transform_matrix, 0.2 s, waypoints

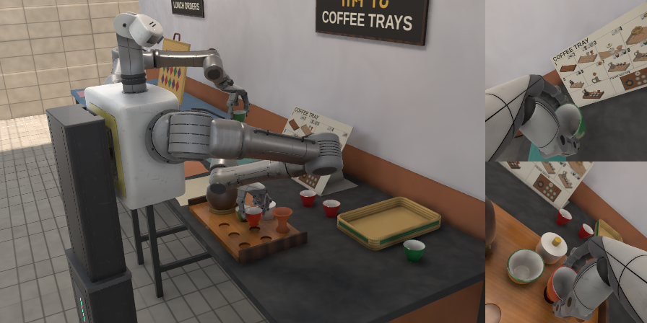R 426 22 82, 0 0 -100, 100 -9 0, 51, tips 13 14 134, 26 80 136, 7 83 135, -11 47 60. L 638 427 303, 1 0 -100, -98 -21 -1, 49, tips 13 -17 134, 25 -82 135, 7 -83 135, -11 -47 60. Base. Camera -377 -1197 828, 50 79 -36, 84 -55 -4
right matrix: 0.094 0.996 0.000 0.426 0.996 -0.094 -0.004 0.022 -0.004 0.000 -1.000 0.082; gripper: 0.051; thumb: 0.013 0.014 0.134; index: 0.026 0.080 0.136; middle: 0.007 0.083 0.135; ring: -0.011 0.047 0.060
left matrix: 0.214 -0.977 0.006 0.638 -0.977 -0.214 -0.001 0.427 0.002 -0.005 -1.000 0.303; gripper: 0.049; thumb: 0.013 -0.017 0.134; index: 0.025 -0.082 0.135; middle: 0.007 -0.083 0.135; ring: -0.011 -0.047 0.060
base: 0.000 0.000 0.000

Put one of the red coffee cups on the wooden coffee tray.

right matrix: 0.093 0.996 -0.001 0.427 0.996 -0.093 -0.003 0.022 -0.003 0.000 -1.000 0.078; gripper: 0.036; thumb: 0.013 0.024 0.133; index: 0.025 0.076 0.135; middle: 0.007 0.079 0.134; ring: -0.011 0.046 0.061
left matrix: 0.214 -0.977 0.006 0.638 -0.977 -0.214 0.000 0.427 0.002 -0.005 -1.000 0.303; gripper: 0.035; thumb: 0.017 -0.027 0.134; index: 0.025 -0.077 0.134; middle: 0.007 -0.078 0.134
